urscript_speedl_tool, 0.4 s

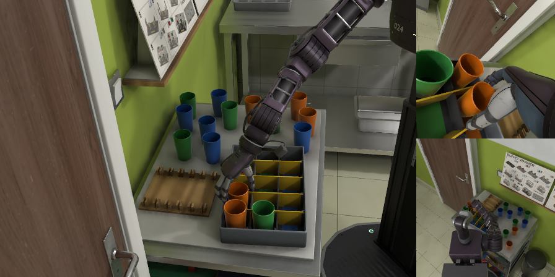R 17 839 937, 0 100 -1, -88 0 -48, 74, tips 13 -4 105, 20 82 106, 6 82 106, -8 34 52, -18 33 47. Base. Camera 934, -4 58 81, 100 7 0

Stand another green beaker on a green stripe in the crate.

speedl(in_tool([-0.045, -0.052, -0.098, 0.00, 0.00, -0.01]), a=5)
rq_move(19)
set_thumb([0.000, 0.000, 0.000])
set_index([0.000, 0.000, 0.000])
set_middle([0.000, 0.000, 0.000])
set_ring([-0.001, 0.001, 0.003])
set_little([-0.001, 0.000, 0.003])
set_base([0.000, 0.000, 0.000])
